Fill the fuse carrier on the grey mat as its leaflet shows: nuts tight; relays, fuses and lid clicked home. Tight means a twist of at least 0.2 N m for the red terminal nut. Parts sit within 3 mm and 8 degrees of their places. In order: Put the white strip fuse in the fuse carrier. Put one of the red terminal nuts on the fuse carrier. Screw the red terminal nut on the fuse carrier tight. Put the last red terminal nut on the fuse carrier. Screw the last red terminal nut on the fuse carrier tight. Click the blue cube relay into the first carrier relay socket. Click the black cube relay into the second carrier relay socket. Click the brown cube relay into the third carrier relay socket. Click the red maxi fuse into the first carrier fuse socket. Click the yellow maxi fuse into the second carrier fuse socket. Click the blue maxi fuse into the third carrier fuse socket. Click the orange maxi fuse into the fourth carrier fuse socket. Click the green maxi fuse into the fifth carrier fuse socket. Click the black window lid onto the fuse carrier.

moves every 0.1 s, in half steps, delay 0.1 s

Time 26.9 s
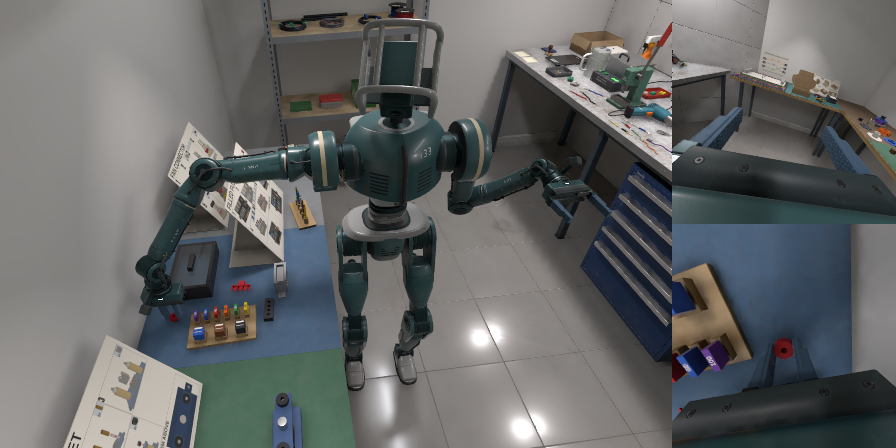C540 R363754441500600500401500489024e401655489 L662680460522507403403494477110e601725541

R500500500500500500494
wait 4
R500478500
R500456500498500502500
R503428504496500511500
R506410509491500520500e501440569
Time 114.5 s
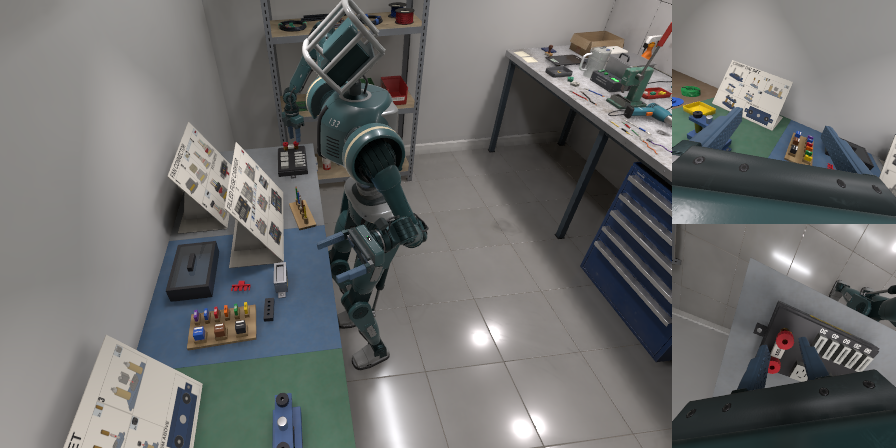C540 R439736684501600500570500429046e481618680 L486680424409507458458494591110e552726501

R442432511510456510500
R426422512514446512500
R420416512518442510500
R418414512520440510500
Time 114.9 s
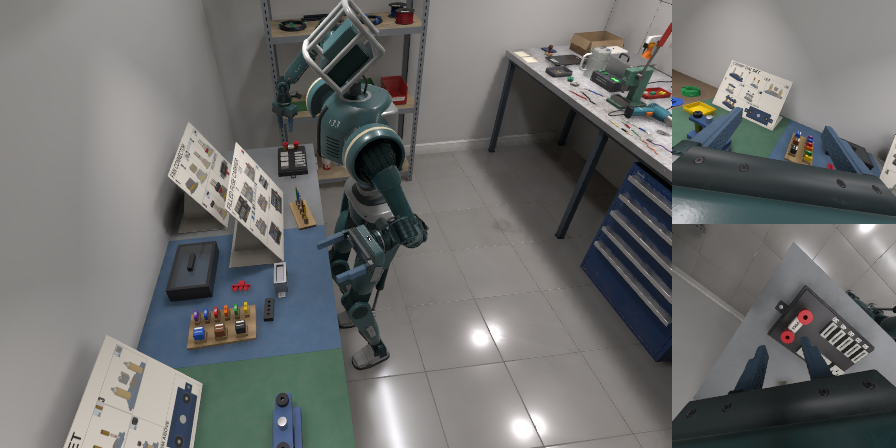C540 R428722686493600506587509452046e486615679 L486680424409507458458494591110e552726501

R418414514520440508500e506504504
R418414514522440507500e500510506
R416414512522442507500
R418414512524442507500
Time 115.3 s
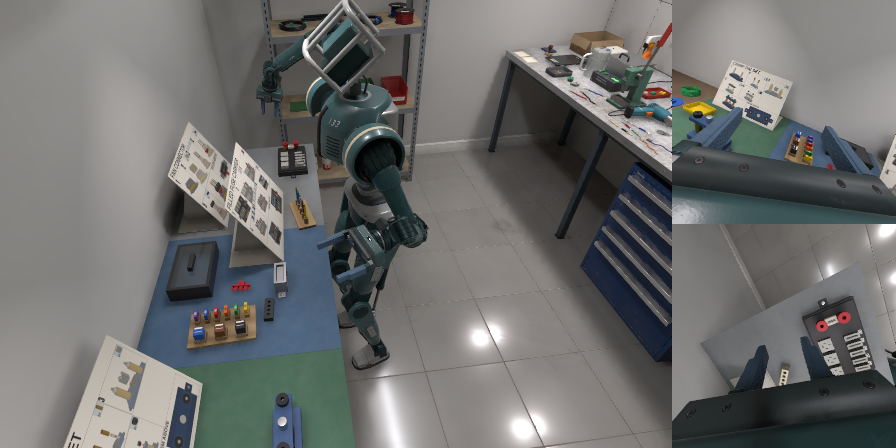C540 R410704689483597515598518496046e486615679 L486680424409507458458494591110e552726501

R420414512526444505500
R426422510526448503500
R434430510524454503500
R450448507518466502500
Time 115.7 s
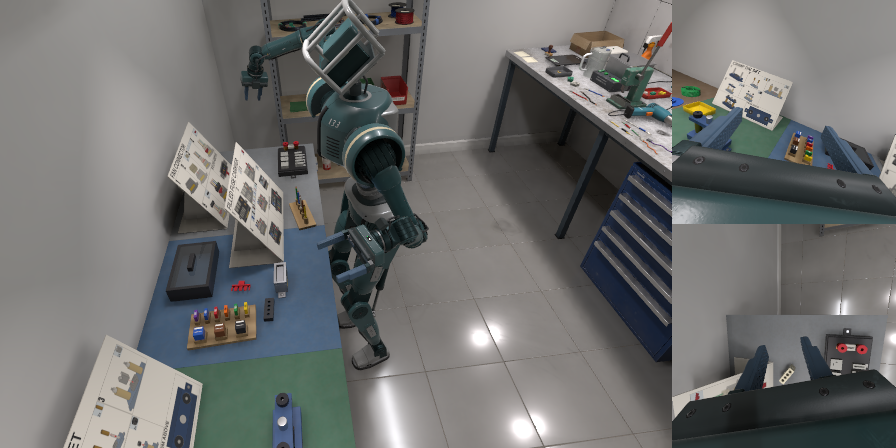C540 R393686691472593523591518539046e482617679 L486680424409507458458494591110e553726501

R466464505514478500500
R482482504508488500500
R494494502
hold
